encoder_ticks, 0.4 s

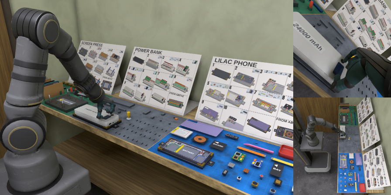R joints 31 11 51 133 -80 18 91, 444 107 42, 0 2 -100, 100 -1 0, 27, tips 13 12 91, 13 66 92, 5 37 62. Torso joints 489. Base. Camera -184 -594 494, 74 57 -37, 60 -80 -2
2405,2175,2630,3558,1143,2253,3078,27,13,12,91,13,66,92,5,37,62,489,0,0,2048

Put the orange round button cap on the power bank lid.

2431,2150,2653,3554,1232,2245,2995,27,13,12,91,13,66,92,5,37,62,489,0,0,2048
